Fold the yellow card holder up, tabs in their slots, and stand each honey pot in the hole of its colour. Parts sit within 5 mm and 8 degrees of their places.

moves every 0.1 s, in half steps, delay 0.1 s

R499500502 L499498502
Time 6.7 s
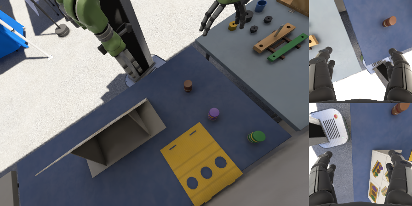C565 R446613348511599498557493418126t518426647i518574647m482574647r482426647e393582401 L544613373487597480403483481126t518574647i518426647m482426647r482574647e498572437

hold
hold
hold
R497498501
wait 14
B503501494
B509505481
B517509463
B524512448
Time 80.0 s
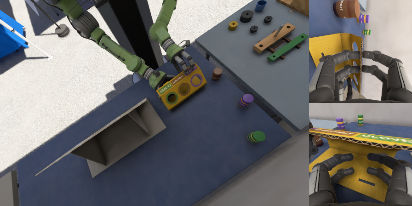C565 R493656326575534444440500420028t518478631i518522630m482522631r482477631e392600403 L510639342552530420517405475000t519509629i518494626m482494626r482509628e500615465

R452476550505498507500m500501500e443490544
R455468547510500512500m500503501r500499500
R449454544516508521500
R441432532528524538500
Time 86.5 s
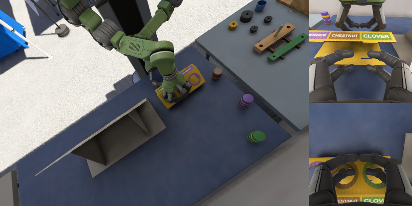C565 R496651318515597480417501445002t518488627i518505626m482518628r482481629e426599377 L481653341550541424417500445026t519521631i518479630m482479631r482521631e498616447

Rt500502500i500497499m500488496r500512496
R495510503r500513495 L497498504
R495514503m500488496 L497500508
R495516503i500499500m500489496r500512496 L497500508500498500500
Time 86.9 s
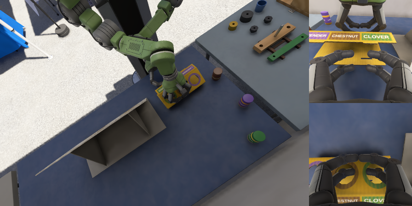C565 R496651319515597480417501445000t518489627i518504625m482518628r482481629e426599377 L481653341550541424417500445026t519521631i518479630m482479631r482521631e498616447

R495518503t500499500i500501501m500490497r500511497 L495500507
R497518504r500510497
R498518502t500499500i500502500m500491497
R498518502t500499500i500502500m500491497r500509497
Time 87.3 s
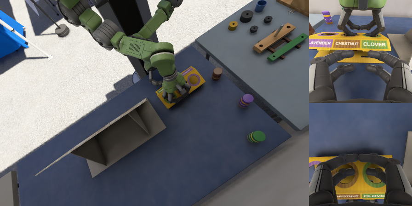C565 R496653319514597480417501445000t518489627i518504626m482518629r482481629e426599378 L481653342551541424417500444026t519521631i518479630m482479631r482521631e498616447

R498516502
Rr500510497
Rt500501500i500499500m500490496r500511496
Ri500497499m500488496r500512496
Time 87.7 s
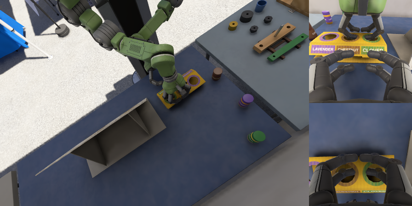C565 R496655319514597480417501444002t518488627i518506626m482518629r482481629e425600378 L481653342551541424417500444026t519521631i518479630m482479631r482521631e498616447

Rt500502499r500513495
Rr500512495 L500500500
R498508502t500501500i500500499m500489496r500512496 L503498494496500497500
R498510500t500499500i500501500m500490496r500511496 L508496489493500495500
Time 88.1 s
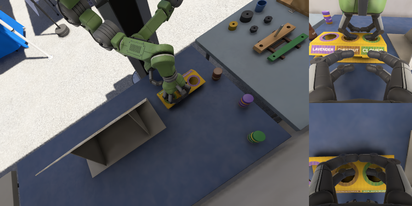C565 R496655319514597480417501444000t518489627i518504625m482518629r482481629e425600378 L481653342551540424417500444026t519521631i518479630m482479631r482521631e498616447

R498512500t500499501i500501501 L510498488489500494500
R498512500i500502502m500491497r500510497 L511502486485500491500
Ri500501501 L511506484486500489500
R498510502500498502500t500499500r500509497 L511510482487500492500
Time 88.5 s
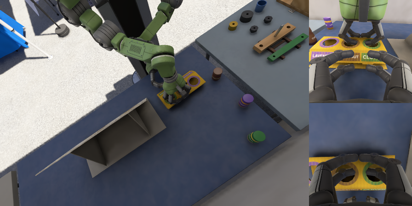C565 R496656319515597480417501445000t518489627i518505626m482518629r482481629e425600378 L483653339553530421417500444026t519521631i518479630m482479631r482521631e497617447

R498510502i500501500 L509520485493500495500
L506526491496500497500
R495508505500500500500t500500501i500499499m500490496r500511496 L503520494
R492506509i500498499m500489495r500512495 L504514499
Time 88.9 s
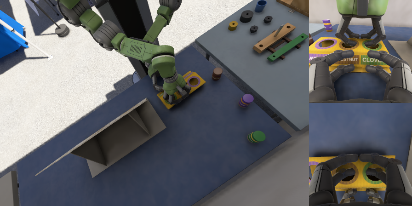C565 R496656319514597480417501444001t518489626i518506626m482518629r482481629e426600378 L485656336554524420417500444026t519521631i518479630m482479630r482519629e495618444

R492506511t500501500m500488495r500513495 L504512499500500500500r500502502
R492506511 Lr500503503
R490504512r500512495
R490504512m500489496r500511496 Lr500504503
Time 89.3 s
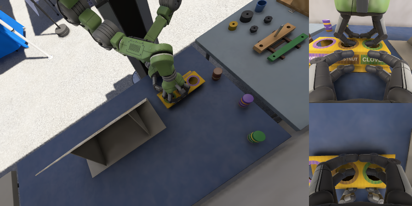C565 R495655321515597479417501444000t518489627i518504625m482518629r482481629e424600379 L485656335554524420417500444026t519521631i518479630m482479630r482519629e495618444

R490506512t500499501i500501501m500490496 Lm500500502
R490506512r500510496 L505512497r500504504
Ri500502501m500491496
Lr500505504
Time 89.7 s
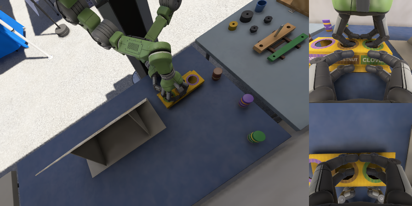C565 R494655322515597479417501444000t518489626i518505626m482518630r482481630e423601380 L485656335554524420417500444026t519521631i518479630m482479630r482520629e495618444

Rt500498501r500509496
Lm500499502
Rt500498502m500492497 L505510497r500506504
R495506507m500491496 L504500499500500500500m500499503
R492504511t500499501r500510495 L504492499502502502500r500506505
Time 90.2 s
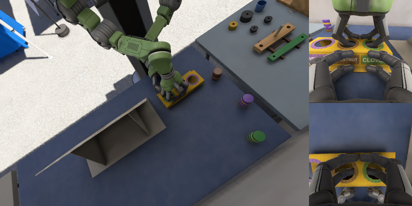C565 R494655323515597479417501444001t518489626i518506626m482518630r482481630e422601380 L485656335554525420417500444026t519521631i518479630m482480630r482520630e495618444

Ri500499500 L505490493r500506504
Rm500490495 L508492489
R495504507r500510495 L511494486500498500500
R492504509 L511496484502498500500m500498501r500503502
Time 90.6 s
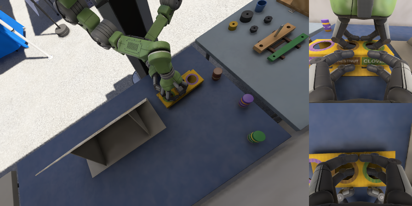C565 R493655323515597479417501444000t518489626i518505626m482517630r482482630e422601381 L486655334553526420417500445026t519521631i518479630m482480631r482523632e496618445

Ri500501501m500491496r500509496 L511500484504500503500i500500501m500497501
R492504511t500502501i500500501m500489495r500511495 L511500486504500503500r500502502
Rt500502502i500501501m500490495r500510495 L508500489504500503500t500500501i500500502r500502502
Rt500501503i500502502m500491496r500509496 L505502493504500503500
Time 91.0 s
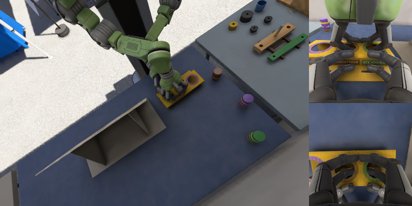C565 R493655323515597479417501444000t518490626i518505625m482516631r482484631e421601381 L487655332553529420417500445026t519521631i518479630m482479631r482523631e495618445

R495504505t500500503i500503503m500493497r500507497 L502508498508498503500r500502502
R495506503t500499503i500504503m500494497r500506497 L502512502509498506500
Rt500498503i500505503m500494497r500505497 Li500499501r500501502
Rt500497503i500506503m500495497r500504497 Lm500498500r500501501
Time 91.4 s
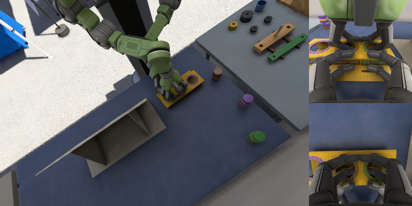C565 R493655324515597479417501444000t518491626i518505626m482516632r482484632e421601381 L487656332552535422417500445025t519521631i518479631m482479631r482522631e495617444

Rt500497504i500506504r500504498
Rt500496504i500506504m500496498r500503498
Ri500506504 L502506500502500502500r500500501
L500508502505498505500i500499500
Rm500497498r500503498 L499508504509498506500r500499500
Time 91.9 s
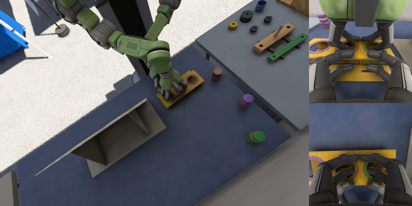C565 R493655324515597479417501444001t518490627i518507626m482517633r482483632e421601381 L487656332552535422417500445025t519521631i518479631m482478631r482522631e495617444

L499510508511500506500m500501500
Ri500506504 L496510509511500508500t500501501
L496510509509500508500r500500499
L496512511509500506500
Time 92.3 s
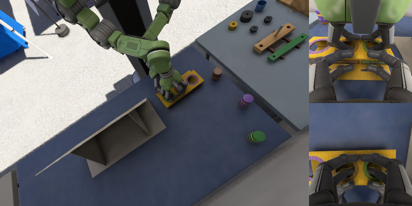C565 R493655324515597479417501444002t518490627i518508626m482517633r482483633e421601381 L487656332550543425417500444026t519521631i518478631m482478631r482522632e495617444

L496512511507500505500t499501500m500501500r500500499
L496512511505498505500
hold
L499514508504500501500
